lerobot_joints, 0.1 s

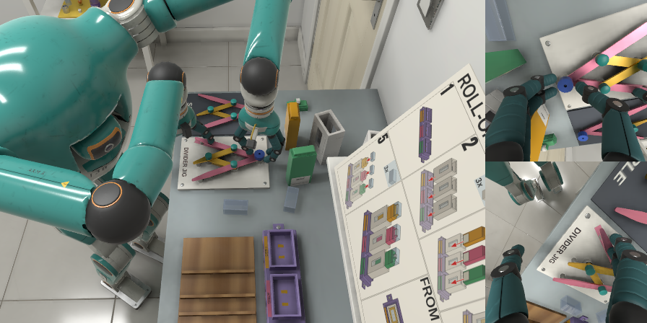R joints 124 24 -77 116 97 -84 48, 291 92 33, 0 2 -100, 33 94 2, 126, tips 0 -75 146, 12 74 147, -12 74 147. L joints 125 73 -92 119 -78 78 -97, 450 173 44, 2 1 -100, -98 -21 -2, 28, tips 0 23 146, 12 -22 147, -12 -22 147. Torso joints 385. Base. Camera 707 -352 823, -29 50 -81, 87 49 -1
{"right_j1.pos": 124.4, "right_j2.pos": 24.2, "right_j3.pos": -76.8, "right_j4.pos": 115.6, "right_j5.pos": 96.6, "right_j6.pos": -84.3, "right_j7.pos": 47.6, "right_grip.pos": 100, "right_thumb_x.pos": 0.0, "right_thumb_y.pos": -75.0, "right_thumb_z.pos": 145.5, "right_index_x.pos": 11.5, "right_index_y.pos": 73.6, "right_index_z.pos": 146.7, "right_middle_x.pos": -11.5, "right_middle_y.pos": 74.0, "right_middle_z.pos": 146.5, "left_j1.pos": 124.7, "left_j2.pos": 73.1, "left_j3.pos": -91.6, "left_j4.pos": 119.0, "left_j5.pos": -78.5, "left_j6.pos": 78.1, "left_j7.pos": -97.5, "left_grip.pos": 22, "left_thumb_x.pos": 0.0, "left_thumb_y.pos": 22.9, "left_thumb_z.pos": 145.9, "left_index_x.pos": 11.5, "left_index_y.pos": -22.3, "left_index_z.pos": 147.1, "left_middle_x.pos": -11.5, "left_middle_y.pos": -21.6, "left_middle_z.pos": 146.6, "t1.pos": 385.3, "forward.pos": 0.0, "left.pos": 0.0, "turn_left.pos": 0.0}

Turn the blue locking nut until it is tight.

{"right_j1.pos": 124.1, "right_j2.pos": 23.8, "right_j3.pos": -77.2, "right_j4.pos": 114.9, "right_j5.pos": 96.9, "right_j6.pos": -84.4, "right_j7.pos": 47.1, "right_grip.pos": 100, "right_thumb_x.pos": 0.0, "right_thumb_y.pos": -74.9, "right_thumb_z.pos": 145.6, "right_index_x.pos": 11.5, "right_index_y.pos": 73.6, "right_index_z.pos": 146.8, "right_middle_x.pos": -11.5, "right_middle_y.pos": 71.0, "right_middle_z.pos": 147.8, "left_j1.pos": 125.3, "left_j2.pos": 72.4, "left_j3.pos": -93.1, "left_j4.pos": 118.7, "left_j5.pos": -78.5, "left_j6.pos": 77.5, "left_j7.pos": -79.4, "left_grip.pos": 22, "left_thumb_x.pos": 0.0, "left_thumb_y.pos": 22.3, "left_thumb_z.pos": 145.8, "left_index_x.pos": 11.5, "left_index_y.pos": -22.0, "left_index_z.pos": 147.0, "left_middle_x.pos": -11.5, "left_middle_y.pos": -21.8, "left_middle_z.pos": 146.6, "t1.pos": 386.4, "forward.pos": 0.0, "left.pos": 0.0, "turn_left.pos": 0.0}
